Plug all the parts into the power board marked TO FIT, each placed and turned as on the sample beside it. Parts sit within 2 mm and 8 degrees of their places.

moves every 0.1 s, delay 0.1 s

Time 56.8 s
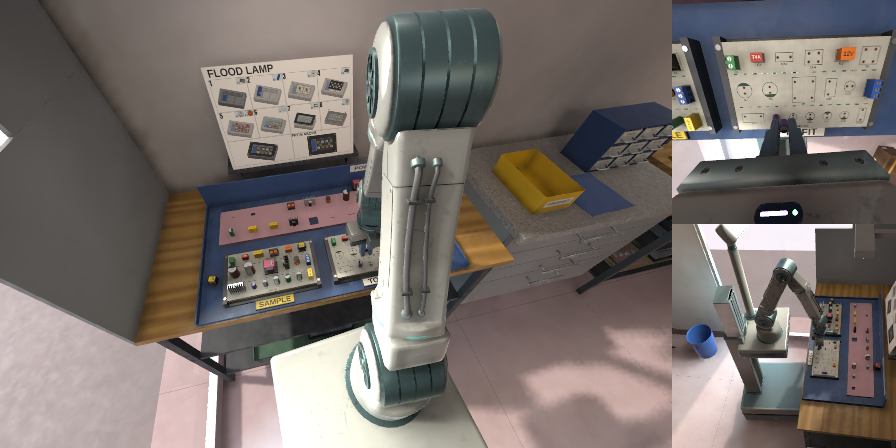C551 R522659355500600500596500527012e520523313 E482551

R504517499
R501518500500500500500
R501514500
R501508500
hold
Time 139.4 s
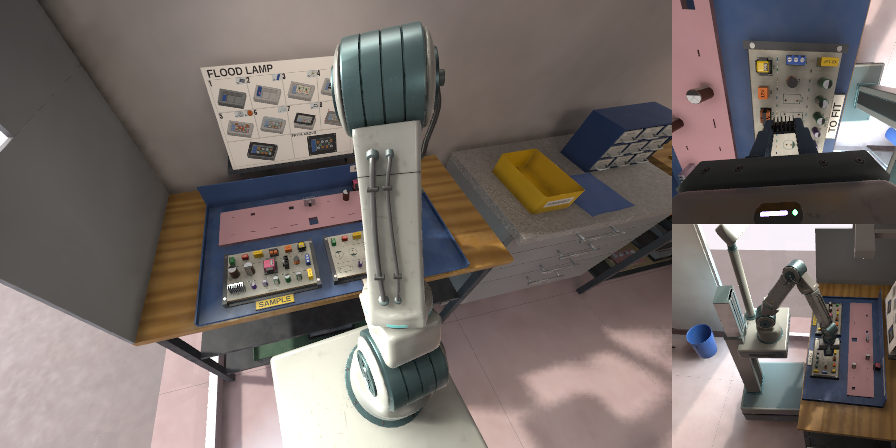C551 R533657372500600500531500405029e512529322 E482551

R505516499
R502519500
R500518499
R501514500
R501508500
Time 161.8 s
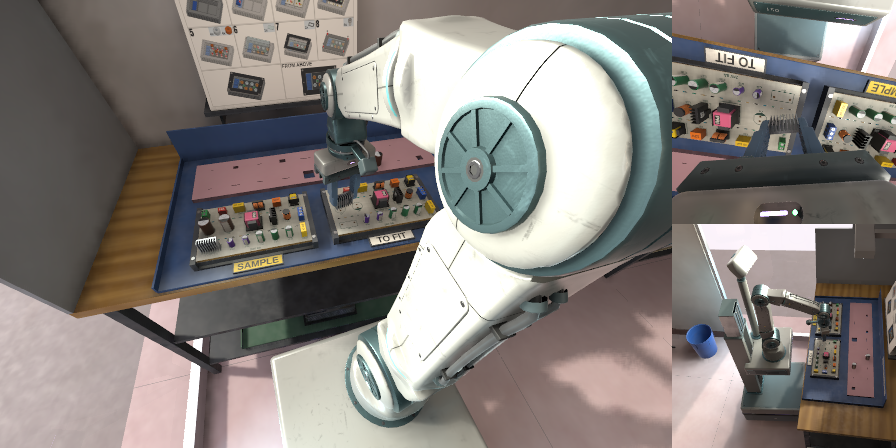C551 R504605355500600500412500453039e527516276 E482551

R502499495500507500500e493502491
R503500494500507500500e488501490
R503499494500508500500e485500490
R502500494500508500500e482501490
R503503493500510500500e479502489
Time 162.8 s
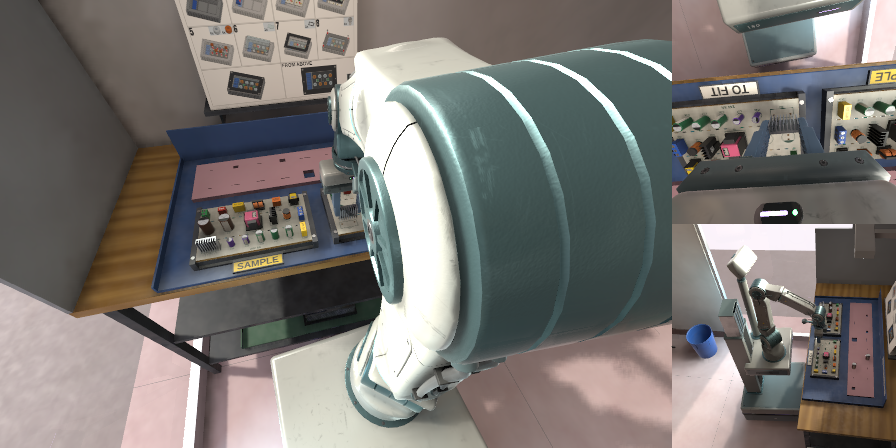C551 R506609349500600500403500477039e516517269 E482551

R501506500
hold
hold
R501501500
R502502500
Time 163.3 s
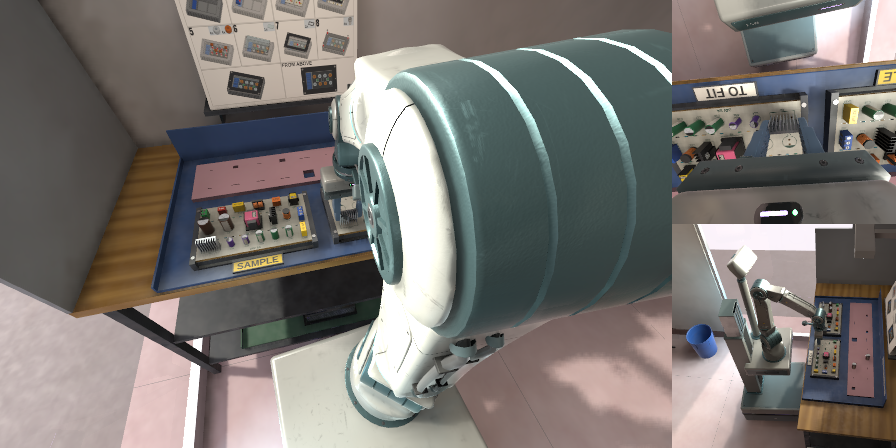C551 R506612350500600500403500477039e516516271 E482551

R502504500
R501507500
R500510500
R500510500
R500510500
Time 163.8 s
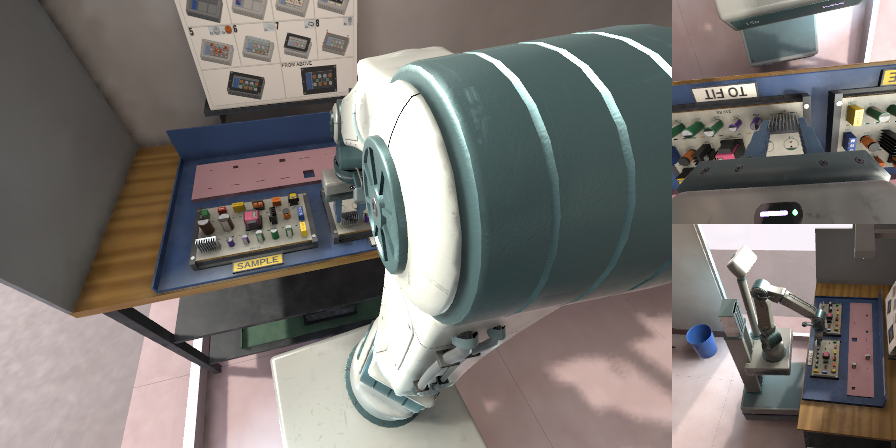C551 R507614350501600501403501477039e517516272 E482551

hold
R500503499
R500500499
R500499499
hold
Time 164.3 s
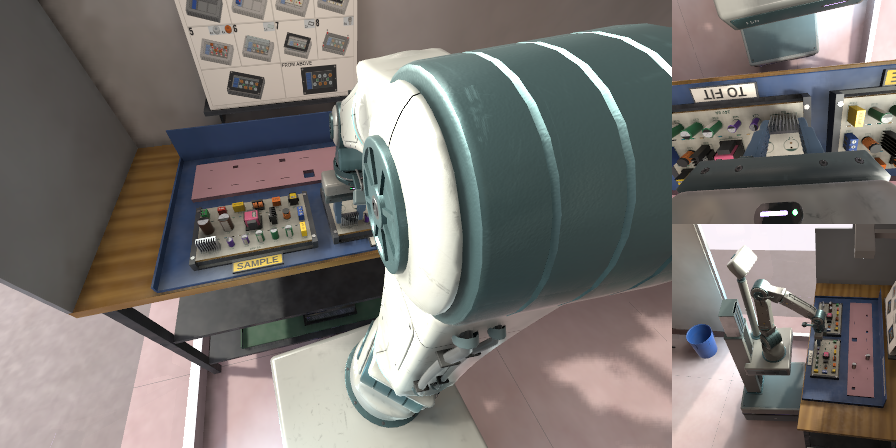C551 R507614350501600501403501477039e517516272 E482551

hold
R500499499499500500510
R500499499499500500505
R500499500
hold
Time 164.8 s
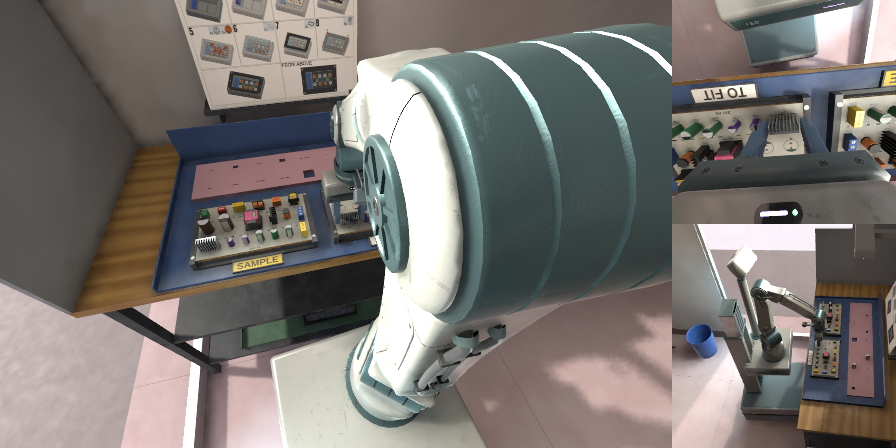C551 R507614349500600500403500477044e517516272 E482551

R500496500
R500490500e494501494
R500483501
R501479503500498500500
R505481513500491500500
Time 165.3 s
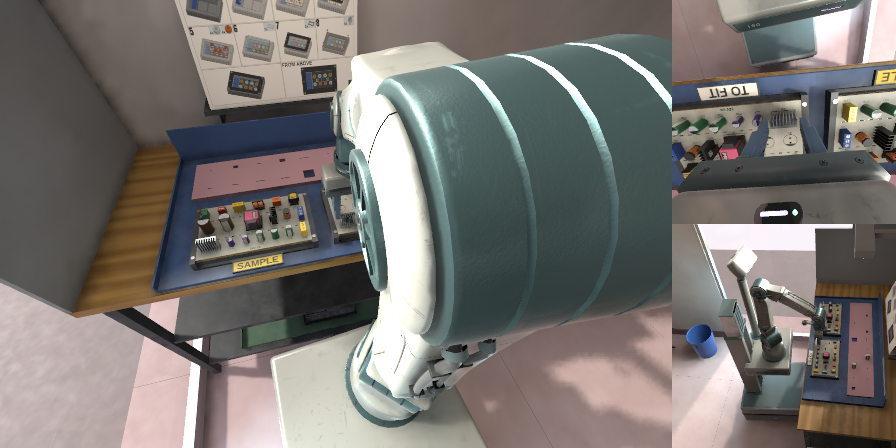C551 R507609350500600500403500477044e515517270 E482551

R511489527500480500500
R517497544500468501492
R522500557500458501500
R524501564501452500500
R525501566501451500500
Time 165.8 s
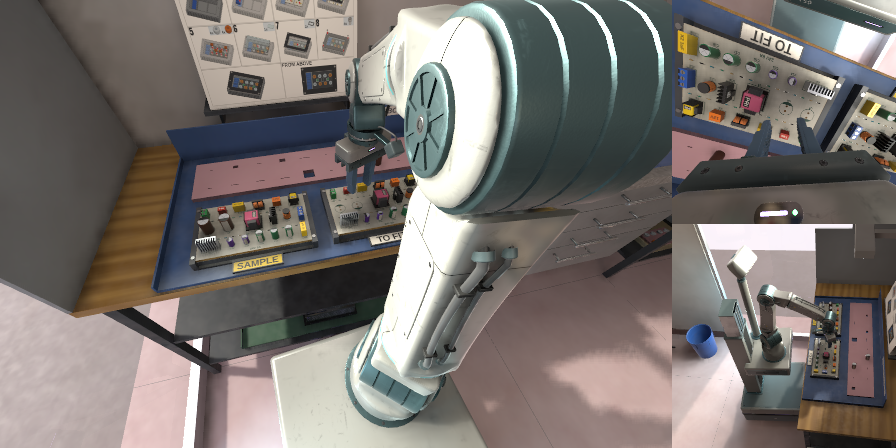C551 R514605369500600499426499433036e524516285 E482551

R525501566501450500500
R526501567501450500500e537523561
R524504562501454500500
R521509553501460501500
R514512538501471500500
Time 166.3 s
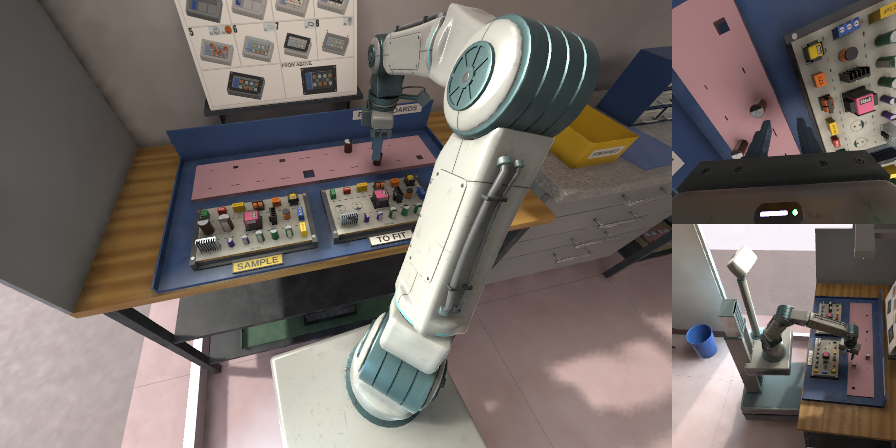C551 R526606402500600500502500400036e541526316 E482551

R507513521501484500500
R502509508501493500500
hold
R500501500
hold
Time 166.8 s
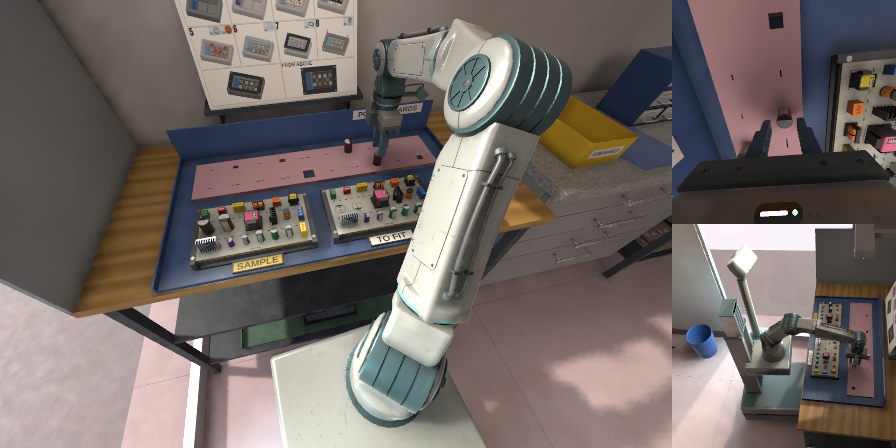C551 R529611410500600500524500403036e546533326 E482551

hold
R500504499
R501508499
R501512500
R500514500
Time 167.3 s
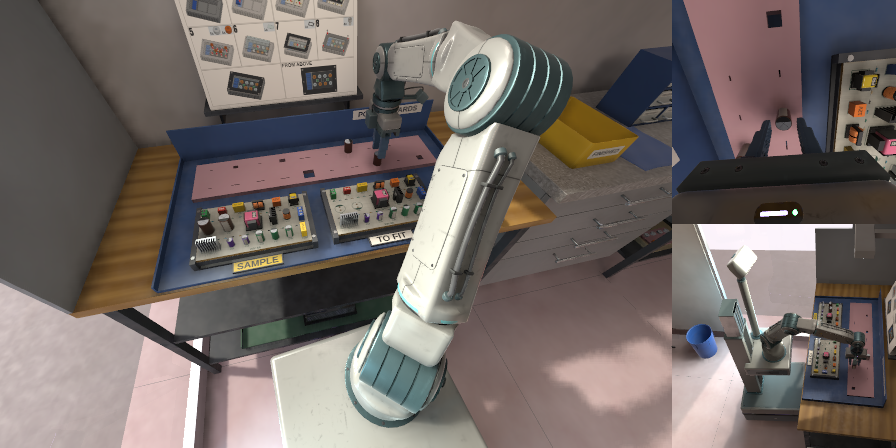C551 R529613410500600500523501403036e546533326 E482551

R499512500
R500508500
hold
hold
hold
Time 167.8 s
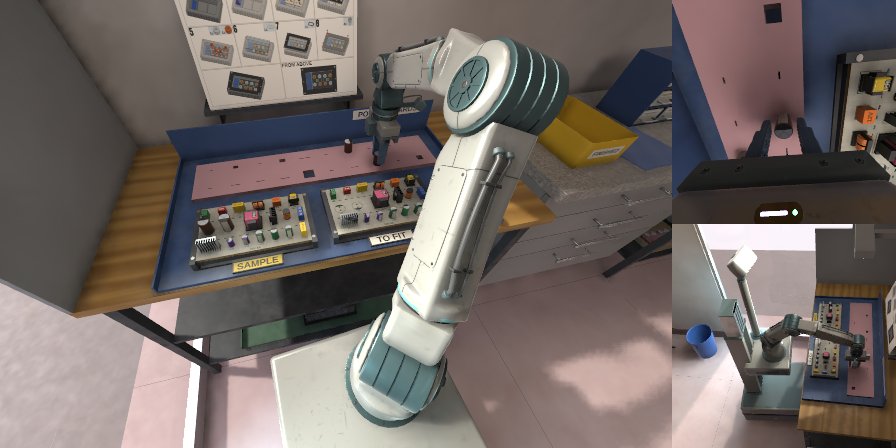C551 R529617410500600500523500403036e547534328 E482551

R499500500500500500464
hold
hold
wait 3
R500493500
R500484499
